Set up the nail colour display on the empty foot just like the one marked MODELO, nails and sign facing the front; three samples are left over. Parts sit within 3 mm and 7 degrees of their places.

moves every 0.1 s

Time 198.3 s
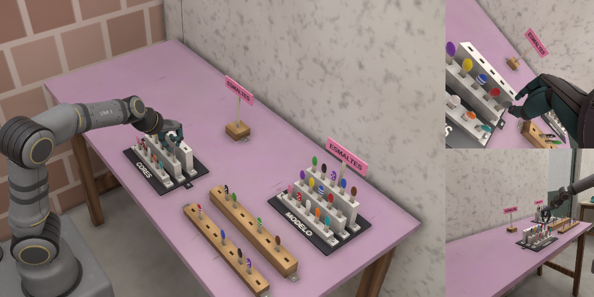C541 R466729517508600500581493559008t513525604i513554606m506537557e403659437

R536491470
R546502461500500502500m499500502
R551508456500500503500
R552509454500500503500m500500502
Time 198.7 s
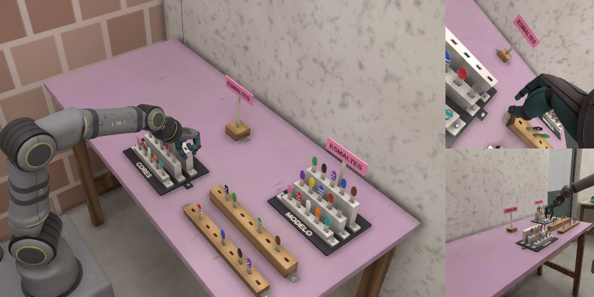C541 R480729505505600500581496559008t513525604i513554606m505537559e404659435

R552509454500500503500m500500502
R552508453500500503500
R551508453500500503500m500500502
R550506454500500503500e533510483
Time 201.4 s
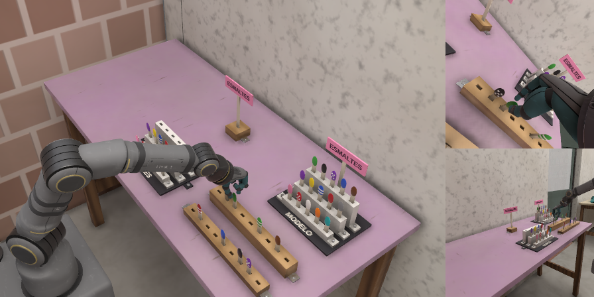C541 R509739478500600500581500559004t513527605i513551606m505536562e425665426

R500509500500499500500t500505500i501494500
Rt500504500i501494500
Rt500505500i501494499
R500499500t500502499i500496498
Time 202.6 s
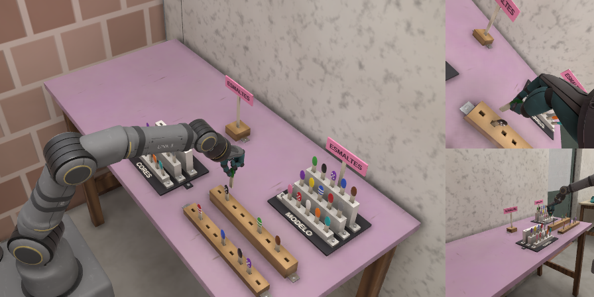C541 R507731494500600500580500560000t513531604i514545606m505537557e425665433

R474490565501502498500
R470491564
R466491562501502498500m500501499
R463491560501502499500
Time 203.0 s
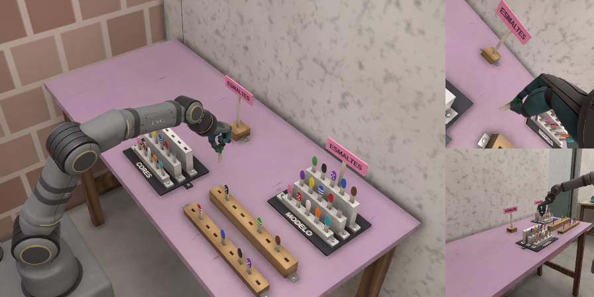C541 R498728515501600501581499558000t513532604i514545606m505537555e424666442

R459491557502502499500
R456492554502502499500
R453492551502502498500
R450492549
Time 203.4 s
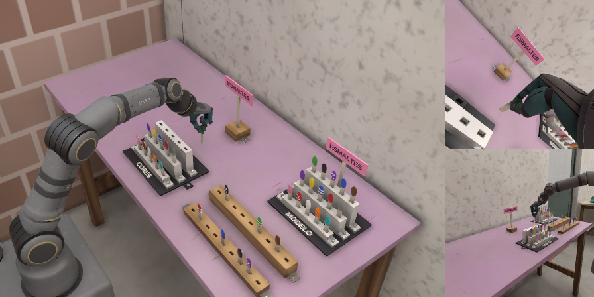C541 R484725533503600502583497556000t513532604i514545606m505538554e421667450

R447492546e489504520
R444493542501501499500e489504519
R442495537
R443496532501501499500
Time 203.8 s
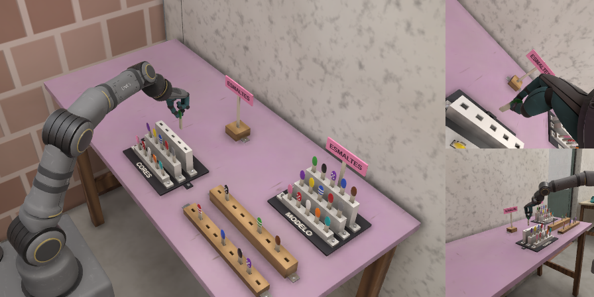C541 R467723548504600503583495555000t513532604i514545606m505538554e417668456

R452499523
R465502515
R480502507
R491502502
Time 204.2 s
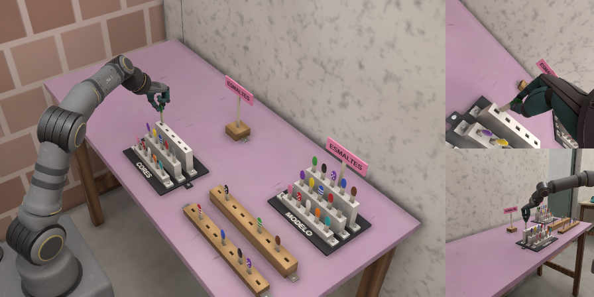C541 R453723554505600503584494554000t513532604i514545606m505538554e413668460

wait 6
R501499499
hold
hold
R501500499
R501500499501501500500
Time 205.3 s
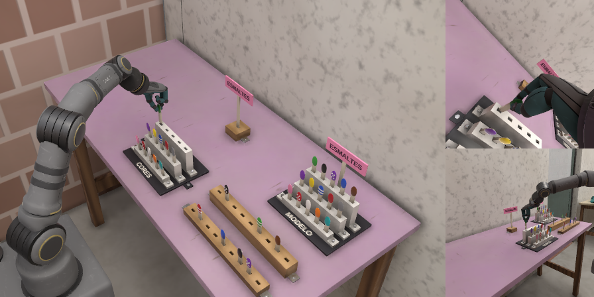C541 R452723554505600503584494555000t513532604i514545606m505538554e413668460

R501502499501501499500
R501504499
R501506499
R501506499
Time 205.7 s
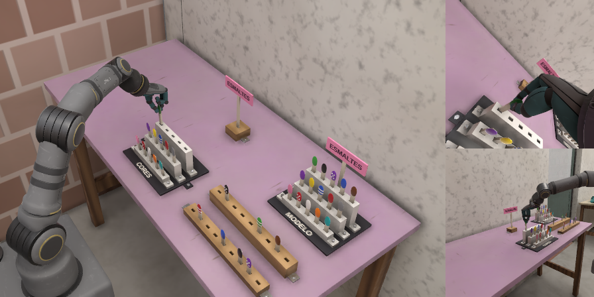C541 R453724554506600504584493554000t513532604i514545606m505538554e413668460

R501507499
R500507499
R500507499
R500507500
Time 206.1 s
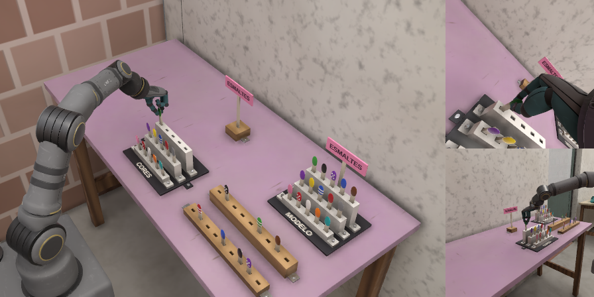C541 R452727554506600504584493554000t513532604i514545606m505538554e413668460

R501507500
hold
R501503499
hold
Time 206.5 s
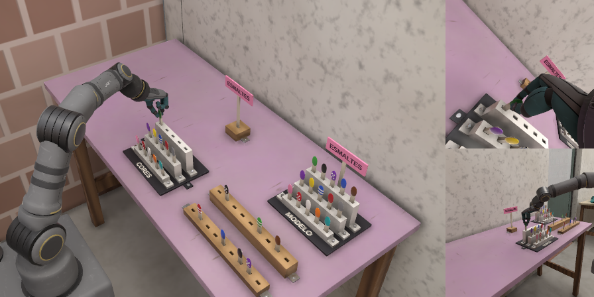C541 R453729554506600504584493554000t513532604i514545606m505538554e413669460

hold
hold
R501499499t501504499i501496499
Rt500501500i500499500
R501498499t500499500i500501500
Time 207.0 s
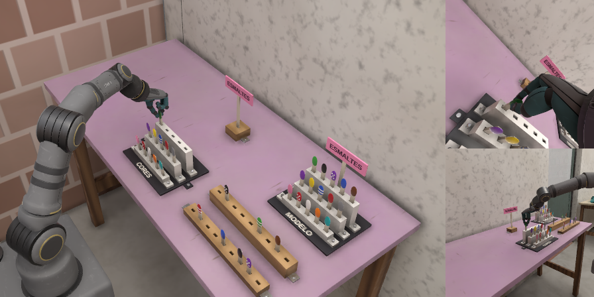C541 R453729554506600504584493554000t513531604i514546606m505538554e413668460

Rt500498500i500501500
Rt500498500i500502500
R500498499t500497500i499503500
R500492499t500494500i499507499m500499502
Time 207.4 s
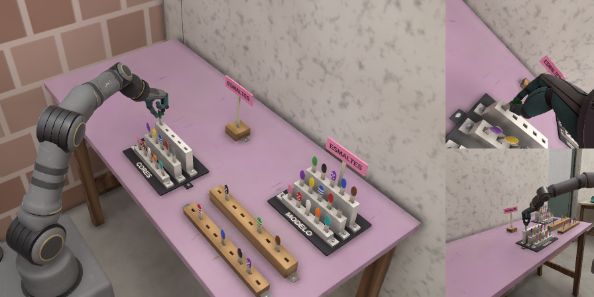C541 R453728554506600504584493554002t512529604i513548606m505538554e413668460

R501484498t500496500m500499503
R504477492
R509475484i500502500m500498504
R517482467
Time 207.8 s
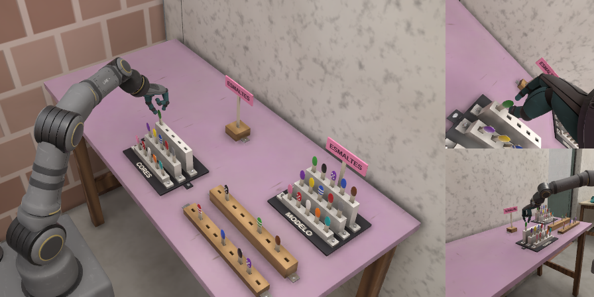C541 R453723552506600504584493554008t512525604i513554605m505536558e412667458

R525493453m500499503
R530503442499500501500
R532509438m500501501
R532512437499499501500m500501501
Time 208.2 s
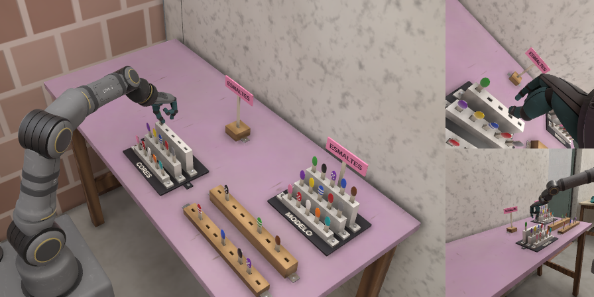C541 R462722536505600504584493554007t512525604i513554605m505535561e408662447

R532513437499499501500
R532513437499499501500m500501501
R532513437499499502500
R532513437
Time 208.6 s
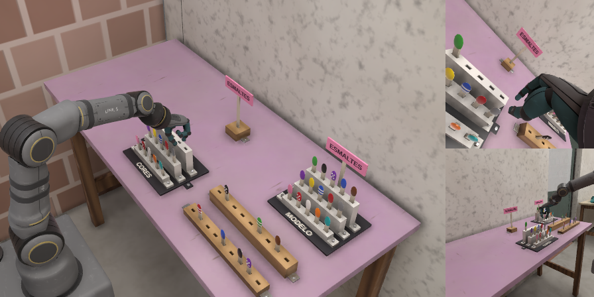C541 R472726516504600503583495555008t512525604i513554605m506536562e403659438

R533513438499499501500
R533513438499499501500
R533513438498499501500
R533512437
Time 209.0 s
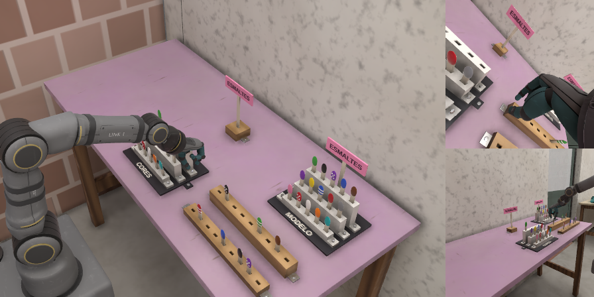C541 R482730495503600503583496556008t512525604i513554605m506536562e401658434

R533512437498499501500
R532511437
R532511437499499501500
R532509437499499501500
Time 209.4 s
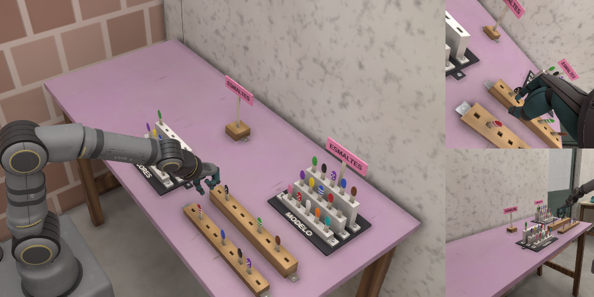C541 R492734475501600501582498557008t512525604i513554605m506536562e403658432

R533509437499499501500
R533507437499498501500
R533507437
R532505438
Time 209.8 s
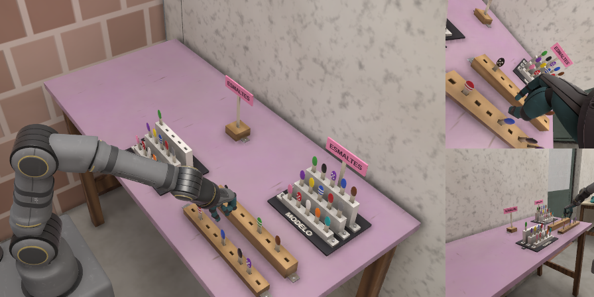C541 R503737455500600501581500558008t512525604i513554605m506536562e411660431

R530504441
R525503451499500500500
R518503465
R510502480
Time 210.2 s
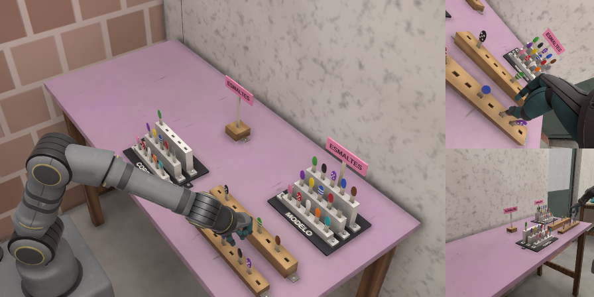C541 R510738439500600500581500558008t512525604i513554605m506536562e419663428

hold
hold
R501500500
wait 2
R500503500
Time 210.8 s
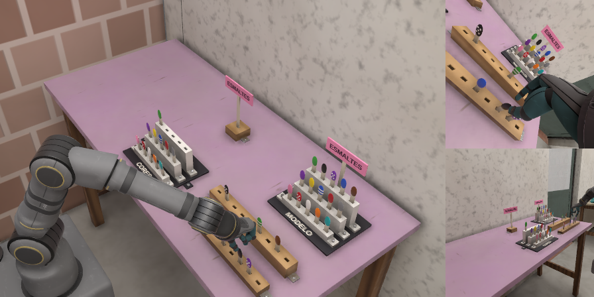C541 R512738435500600500581500558008t512525604i513554605m506536562e420663427

R500507500
R500515500
R501520500500499500500t500503500i500498500
R501520500t500505500i500496500
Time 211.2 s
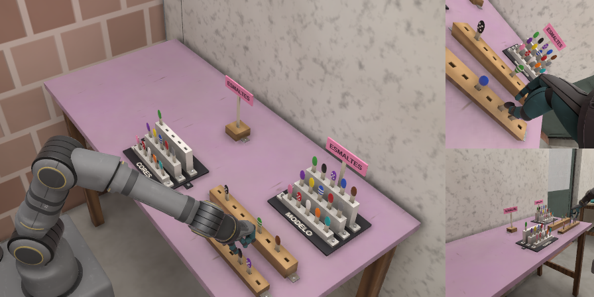C541 R512742435500600500581500559008t512525604i513554605m506536562e422664427

R500516500i500496500e506503495
R500509501t500505500i500495500
Rt500504500i500495500
Rt500504500i500495500
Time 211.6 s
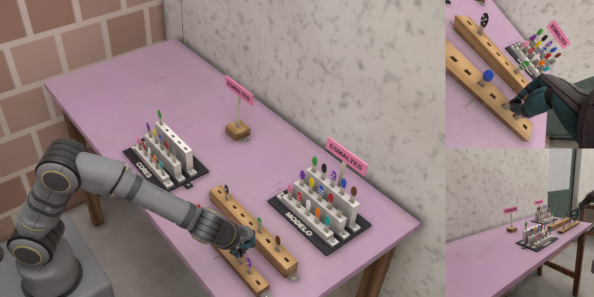C541 R512746435500600500581500559000t512531605i513548606m506536562e423664426

R500499500t500504500i500495500
R500492500t501503499i501497499
R500483501t501506497i501493497m500500498
R498470510t501507497m500500497
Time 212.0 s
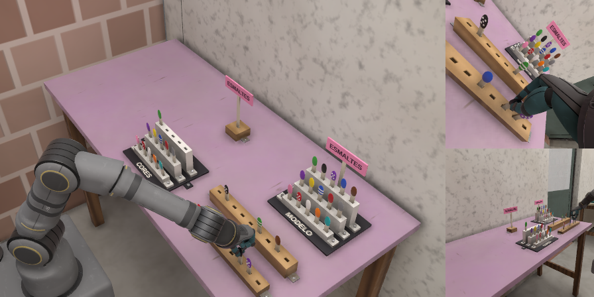C541 R512744435500600500581500559000t513532605i514546606m506537562e422664426

R494462521t500509497i501492497
R487464538m500500497
R481471552t501508498
R477480562m500500497
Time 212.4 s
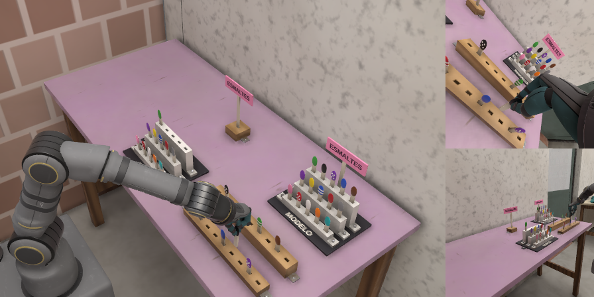C541 R510734443500600500581500559000t512533604i514546605m506537558e415661429

R474485566501501500500
R473489566501501499500
R472491567m500500498
R471491566501501499500
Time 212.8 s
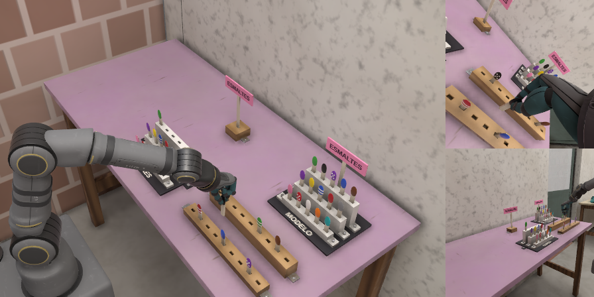C541 R502729464501600500581499558000t512533604i514546605m506537556e408659432

R470492566
R470491565502501499500
R469492565
R469491565501502499500
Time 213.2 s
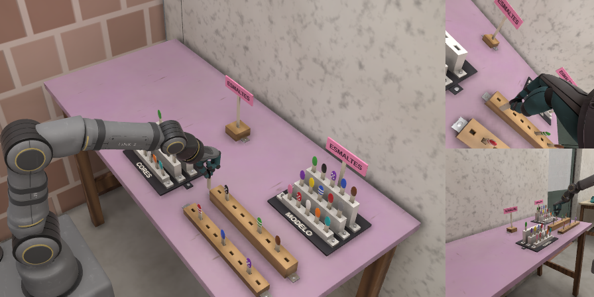C541 R491726488502600501582498557000t512533604i514546605m506537555e404659434

R468491565501502499500
R467491565
R467491564502502499500
R466491564
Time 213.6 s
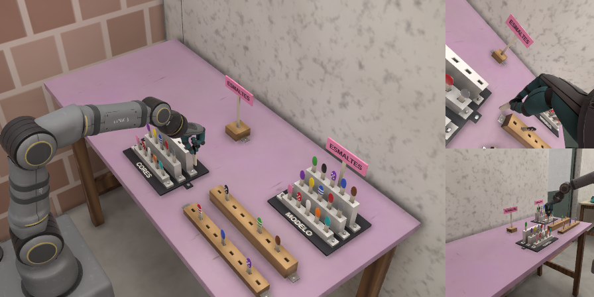C541 R480724509503600502583497556000t512533604i514546605m506537555e404659437

R465491563
R465492563501501499500
R464493562501501499500
R464496560
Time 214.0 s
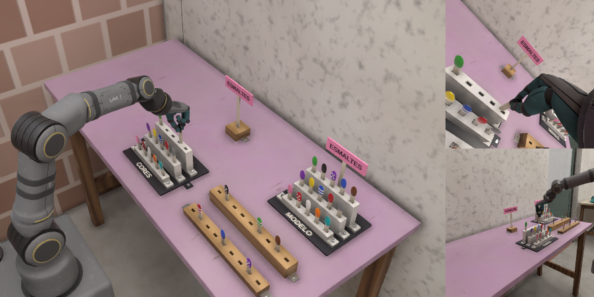C541 R470721527504600502583496555000t512533604i514546605m506537555e408661445

R465499556
R472505544
R481510529
R490509514
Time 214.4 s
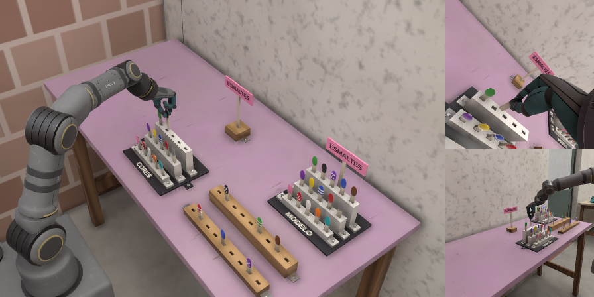C541 R459722545504600503584495554000t512533604i514546605m506537555e410665454

hold
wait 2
R501500500
hold
R501500499500501500500
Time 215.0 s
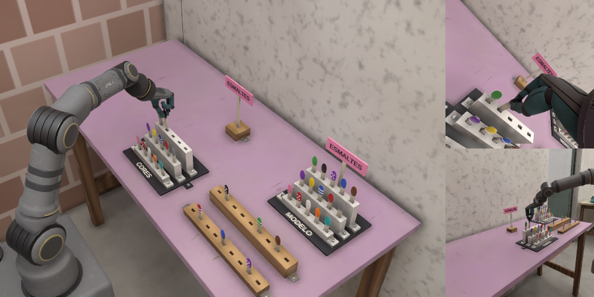C541 R458723547504600503584495554000t512533604i514546605m506537555e410665455

R501500498501502500500
R501501497
R501503498
R501506498
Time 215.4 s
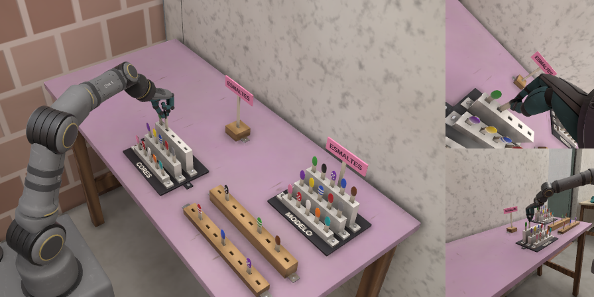C541 R458724546505600504585494553000t512533604i514546605m506537555e410665455

R501507499
R500508499
R500507500
R500507500
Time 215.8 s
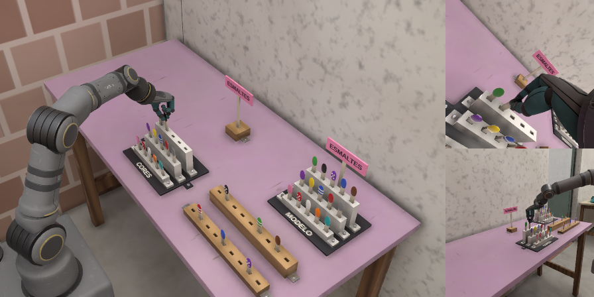C541 R458726546505600504585494553000t512533604i514546605m506537555e410665455

R501507500
R501507499
R501506499
hold
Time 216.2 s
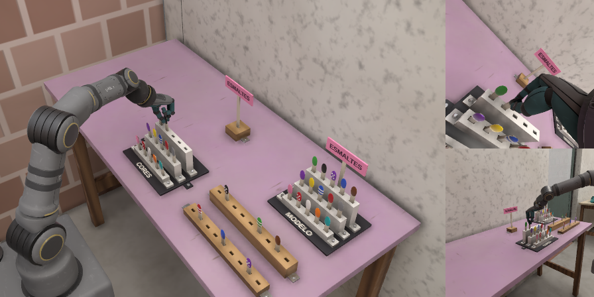C541 R458729546505600504585494553000t512533604i514546605m506537555e410665456

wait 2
R501499499t501504499i501495499
Rt500501500i500499500
Rt500499500i500501500
R501499500t500499500i500501500
